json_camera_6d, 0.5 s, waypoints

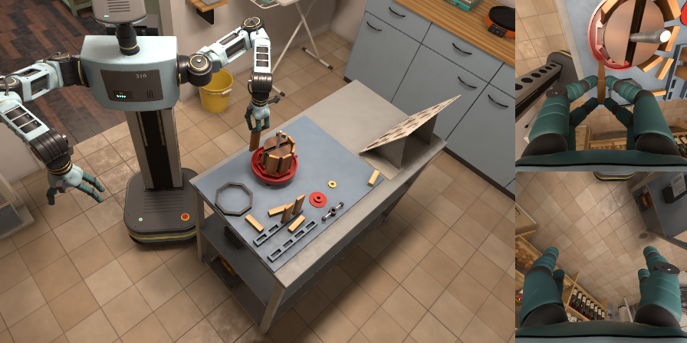R -531 69 1070, -9 59 80, 99 -4 14, 112, tips 19 -66 131, 19 66 131, -19 66 131, -19 -66 131. L -5 -170 1415, -8 60 79, 54 70 -47, 6, tips 19 11 131, 19 -11 131, -19 -11 130, -19 11 130. Base. Camera 1285, 9 -60 -80
{"right": {"position": [-0.531, 0.069, 1.070], "rotation": [-0.118, -0.804, 0.583, 0.989, -0.042, 0.143], "gripper": 0.112, "thumb": [0.019, -0.066, 0.131], "index": [0.019, 0.066, 0.131], "middle": [-0.019, 0.066, 0.131], "ring": [-0.019, -0.066, 0.131]}, "left": {"position": [-0.005, -0.170, 1.415], "rotation": [0.837, -0.389, 0.386, 0.541, 0.695, -0.472], "gripper": 0.006, "thumb": [0.019, 0.011, 0.131], "index": [0.019, -0.011, 0.131], "middle": [-0.019, -0.011, 0.130], "ring": [-0.019, 0.011, 0.130]}, "base": [0.000, 0.000, 0.000]}

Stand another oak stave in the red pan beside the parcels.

{"right": {"position": [-0.530, 0.070, 1.070], "rotation": [-0.118, -0.802, 0.585, 0.989, -0.042, 0.142], "gripper": 0.112, "thumb": [0.019, -0.066, 0.131], "index": [0.019, 0.066, 0.131], "middle": [-0.019, 0.066, 0.131], "ring": [-0.019, -0.066, 0.131]}, "left": {"position": [0.051, -0.177, 1.477], "rotation": [0.856, -0.361, 0.370, 0.509, 0.717, -0.476], "gripper": 0.000, "thumb": [0.019, -0.003, 0.124], "index": [0.019, 0.011, 0.119], "middle": [-0.019, 0.009, 0.119], "ring": [-0.019, -0.009, 0.120]}, "base": [0.000, 0.000, 0.000]}
